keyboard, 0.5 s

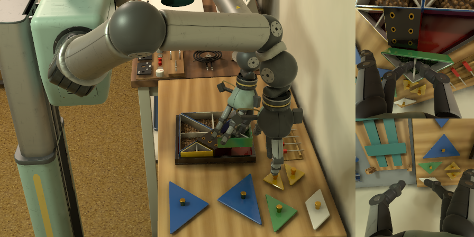R 180 782 1005, 0 100 0, -3 0 100, 40, tips 0 -30 145, 23 100 131, 0 28 146, -23 100 131. L 142 951 1364, -12 99 -12, 70 17 69, 0, tips 0 9 144, 23 -92 138, 0 -7 146, -23 -101 130. Camera 1036, -2 55 84, 100 4 0

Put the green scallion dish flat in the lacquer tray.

R> x1 L> f24
